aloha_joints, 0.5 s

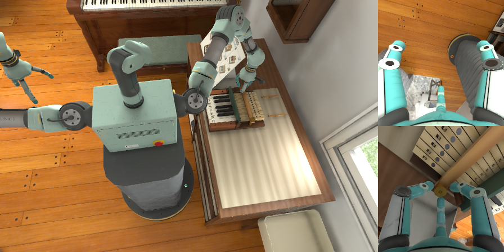R joints 122 28 130 100 46 43 -31, 311 -588 96, 0 0 -100, -16 99 0, 37, tips 0 -26 146, 21 18 147, -23 13 146. L joints 129 89 -99 123 -135 151 -76, 289 454 300, 0 0 -100, 64 -77 0, 142, tips 0 82 147, 71 -41 147, -71 -41 147. Torso joints 335. Base. Camera -415 -82 1082, 46 -13 -88, -18 -98 5
[2.247, 1.561, -1.736, 2.143, -2.364, 2.637, -1.320, 1.00, 0.000, 0.082, 0.147, 0.071, -0.041, 0.147, -0.071, -0.041, 0.147, 2.125, 0.492, 2.264, 1.749, 0.798, 0.742, -0.533, 0.26, 0.000, -0.026, 0.146, 0.021, 0.018, 0.147, -0.023, 0.013, 0.146, 0.335, 0.000, 0.000, 0.000]

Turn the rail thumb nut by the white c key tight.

[2.248, 1.560, -1.735, 2.141, -2.366, 2.641, -1.324, 1.00, 0.000, 0.082, 0.147, 0.071, -0.041, 0.147, -0.071, -0.041, 0.147, 2.240, 0.577, 2.350, 1.749, 0.567, 0.586, -0.959, 0.04, 0.000, -0.005, 0.138, 0.000, 0.000, 0.134, 0.003, -0.001, 0.133, 0.334, 0.000, 0.000, -0.001]
